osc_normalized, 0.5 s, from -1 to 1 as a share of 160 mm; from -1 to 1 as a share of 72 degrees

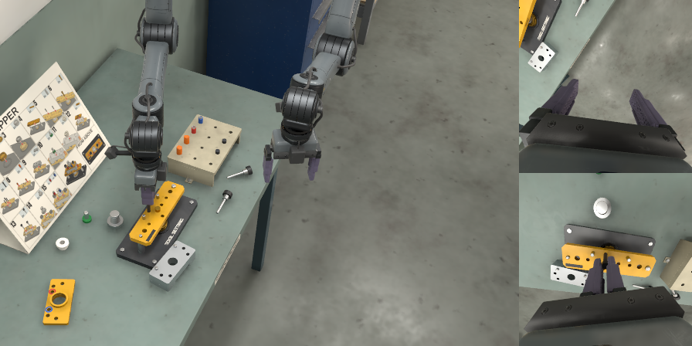R 391 -294 128, 0 0 -100, -99 17 0, 11. L 490 29 293, 0 0 -100, 0 100 0, 94. Base. Camera 1592 -303 1461, -68 16 -72, 14 99 8

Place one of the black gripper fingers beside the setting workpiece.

[-0.002, 0.002, -0.074, 0.000, 0.000, 0.000, 0.99, 0.000, 0.000, 0.000, 0.000, 0.000, 0.000, -1.00, 0.000, 0.000, 0.000]
